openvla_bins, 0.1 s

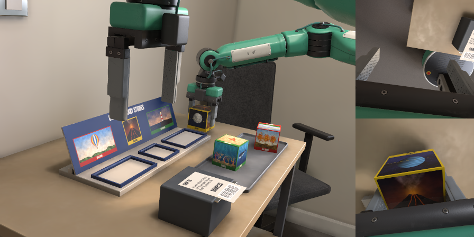R 81 6 1275, -9 96 28, 87 21 -45, 69. L -41 -23 488, -8 96 28, 47 -21 86, 110. Base. Camera 401, 9 -96 -28

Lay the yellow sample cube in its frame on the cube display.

124 121 115 129 112 123 148 128 128 128 128 128 128 255 128 128 128
